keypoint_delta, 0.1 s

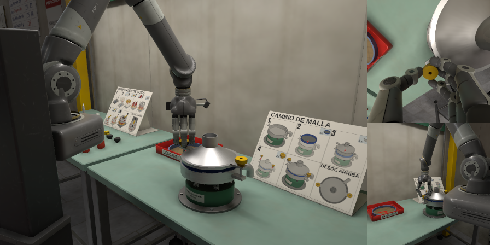R -5 351 1079, 0 100 0, 2 0 -100, 32, tips 0 -25 175, 30 10 173, 0 30 178, -30 10 174. Base. Camera 542, 0 25 97, 100 2 0

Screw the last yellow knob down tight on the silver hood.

R500500499498500484503500516t500525489i500500500m500476493r500500500 B500500500
